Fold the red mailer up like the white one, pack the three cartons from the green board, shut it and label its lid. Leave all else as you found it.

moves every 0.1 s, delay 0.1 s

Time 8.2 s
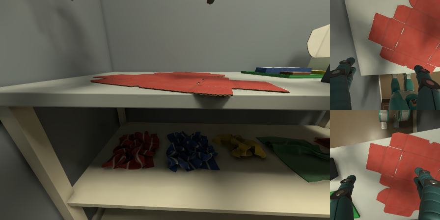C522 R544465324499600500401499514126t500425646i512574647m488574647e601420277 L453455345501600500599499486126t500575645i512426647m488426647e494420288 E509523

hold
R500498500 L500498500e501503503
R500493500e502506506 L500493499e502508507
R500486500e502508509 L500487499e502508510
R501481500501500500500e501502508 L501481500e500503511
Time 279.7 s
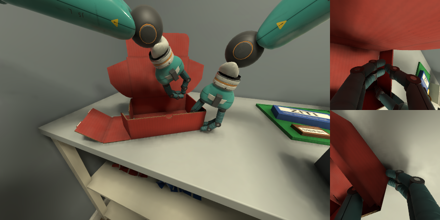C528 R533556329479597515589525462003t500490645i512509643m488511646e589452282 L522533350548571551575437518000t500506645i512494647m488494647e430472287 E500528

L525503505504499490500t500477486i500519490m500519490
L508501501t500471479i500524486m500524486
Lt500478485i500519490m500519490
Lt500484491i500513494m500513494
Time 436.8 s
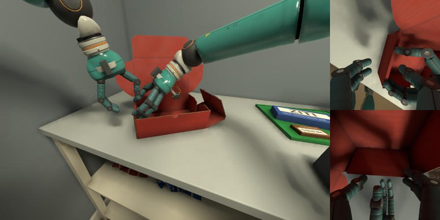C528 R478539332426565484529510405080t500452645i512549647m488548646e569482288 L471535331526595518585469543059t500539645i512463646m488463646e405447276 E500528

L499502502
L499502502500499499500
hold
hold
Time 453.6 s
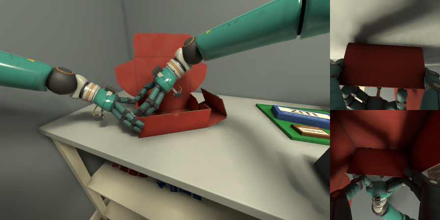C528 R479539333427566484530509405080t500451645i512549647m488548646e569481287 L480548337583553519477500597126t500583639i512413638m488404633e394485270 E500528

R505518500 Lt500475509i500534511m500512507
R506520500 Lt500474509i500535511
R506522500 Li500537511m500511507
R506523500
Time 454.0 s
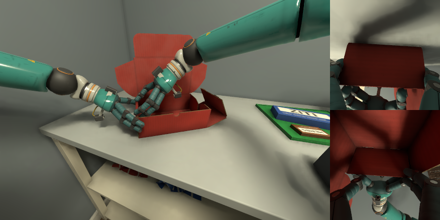C528 R479539333426566483530509405080t500451645i512549647m488548646e569481287 L480548337583552519477500597126t500583639i512413638m488406634e394485270 E500528

hold
hold
R506518500498500497500
R506513501496500496500 Li500538511m500509506
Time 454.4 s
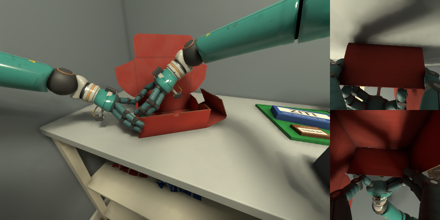C528 R479539333426565483530509405080t500451645i512548647m488547647e568482288 L480548337583552519477500597126t500583639i512413638m488406634e394486270 E500528

R505508502495501496500
R505504503493501496500
R505507503
R505511503t500498501i500501500m500501500
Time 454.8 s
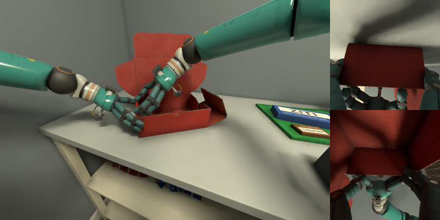C528 R480538333428566479531504405081t500451645i512549647m488549647e566481288 L480548337583553519478500597126t500582639i512414638m488406634e394485270 E500528

R505515502
R506518501t500496501 Li500539512m500508505
R506521501
R506524502t500495500
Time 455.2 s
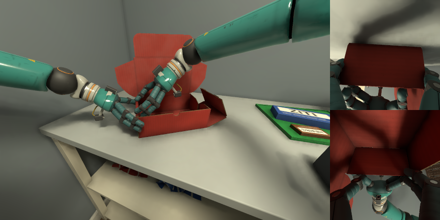C528 R480539334427565480531507405081t500452645i512549647m488549647e566482288 L480548337583553519478500597126t500583639i512414638m488406634e394485271 E500528

Lm500506505
R506523501t500493500
hold
Rt500492501m500501500
Li500540511m500507504
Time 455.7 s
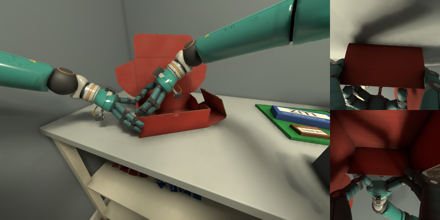C528 R480539334426564481531508405080t500452645i512549647m488549646e566483288 L480548338583553519478501597126t500583639i512414638m488404634e395486271 E500528

R506523501496502495500t500491501
R505523501499502495500
R505522501501501496500t500490500i500502499m500502500
R505522501503501496500m500502501
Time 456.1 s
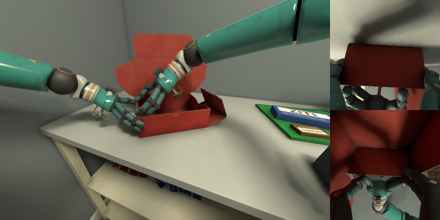C528 R480539334425564483530509405085t500447646i512548647m488549646e568482288 L480548337583553519478501597126t500583639i512414638m488406634e394485271 E500528

R505522501506500497500 Li500541512m500504504
R505521500508500498500i500503500
Rt500503500m500501502
Rt500506500 Li500542511m500505503
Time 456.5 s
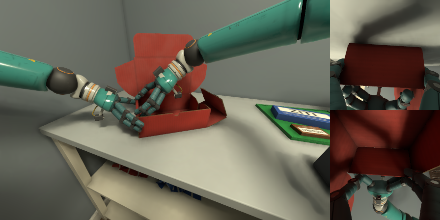C528 R480539334425565485528511405089t500443646i512549646m488550646e570482287 L480548337583553519478501597126t500583639i512414638m488403633e394485270 E500528

R504522500t500506500
Ri500504500m500502502
hold
R504518500506499498500
R503515500505499497500i500505501 Li500543512
R502511500503499497500i500505500m500503501
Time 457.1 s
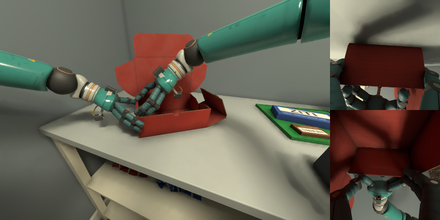C528 R480539334426565484529510405083t500448646i512548647m488549647e569481288 L480548337583553519478501597126t500583639i512414638m488405633e394485270 E500528

R501507500i500506500m500504501
R501504500502499498500
R501501500500499498500m500504500 Li500545511m500503502
R500500499
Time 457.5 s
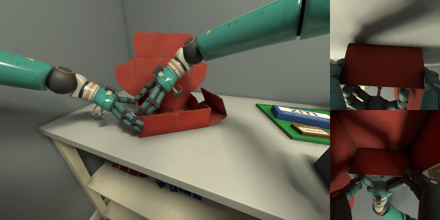C528 R480538334427567483530508405085t500448646i512551647m488550648e568480288 L480547337583553519477501597126t500582639i512414638m488405633e394484270 E500528

Rm500502499
Rm500499499
Ri500502500m500498499
Ri500501500 Lt500481507i500534511m500502501
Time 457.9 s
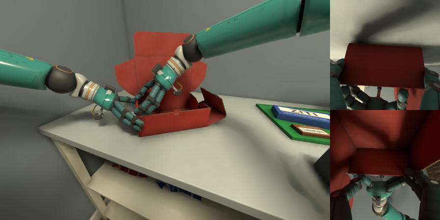C528 R480538334428567483530509405086t500449646i512552647m488552647e569479288 L480547337583553519477500597126t500582639i512414638m488405633e394484270 E500528

R500504499 Lt500494503i500511506m500501501
R500504500i500501499 L500504500t500501500i500499500m500499500
R500504500i500501499 Lt500502499i500498499m500497499
R500504500i500500499 Lt500503498i500498498m500496498
R500504499 Lt500503497i500497498m500497498
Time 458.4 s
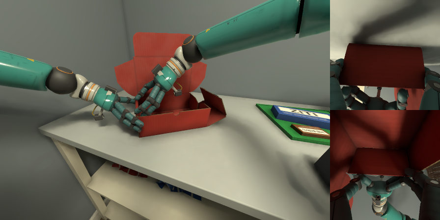C528 R480538334428567483530509405085t500448646i512551646m488550647e568480287 L480548337583553519477500597126t500585638i512411637m488401631e394485270 E500528

Lt500514489i500487492m500497498
Lt500515489i500487492m500498498
L500503499i500491494m500499499
hold
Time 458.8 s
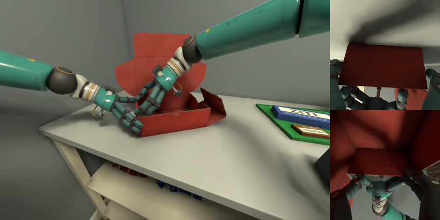C528 R480539333428567483530508405085t500448646i512550646m488550647e568480287 L480548337583553520477500597126t500598628i512399630m488398629e394485270 E500528

Ri500501501
Lt500501499
Ri500500501
hold
hold
Lt500501500
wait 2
R505498501t500508500i500492500m500492500e506495500 L500500500t500491508i500510506m500510506
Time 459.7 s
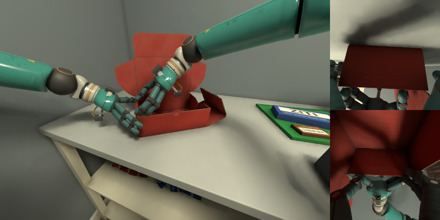C528 R480539333428567483530508405085t500448646i512551647m488550647e568480287 L480548337583553519477500597126t500602626i512398629m488398629e394485270 E500528

R509493502t500512500i500489500m500488500 Lt500488510i500513508m500513508
R510489503i500489500m500488500 Lt500488510i500513508m500512508
R508490502t500507500i500488500m500488500 Lt500486510i500512508m500497498
R506493502t500504500i500488500m500489500 L501501501t500487509i500512508m500494496
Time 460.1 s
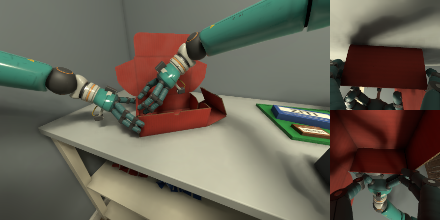C528 R483536334428567483530509405066t500458646i512542647m488541647e571477288 L480548337583553519477500597126t500592634i512409636m488408635e394485270 E500528

R504496502501500500500t500507500i500495500m500495500 L501501501t500499500i500512508
R504497501t500504500i500495500m500495500 Lt500495502i500505502m500503501
R504498501501499500500t500505500 Lt500482507i500515506m500514508
R504498501t500501500i500498500m500499500 L500501501t500466512i500523508m500523513
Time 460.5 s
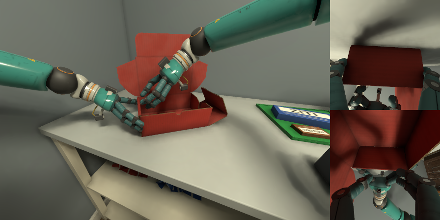C528 R485533335428568484530510405050t500465646i512532647m488532647e573475287 L480548337583553519477500597126t500587638i512415640m488405633e394485270 E500528

R503498501501499500500t500514497i500489498m500490498 L500501501t500463511i500529509m500524511
Rt500503500i500499500m500499500 L501501501t500464510i500533510m500523510
R502500500t500509499i500494499m500494499 Lt500466508i500530509m500525510
R502500500500500499500t500496501i500504501m500504501 Lt500471501i500527504m500527508
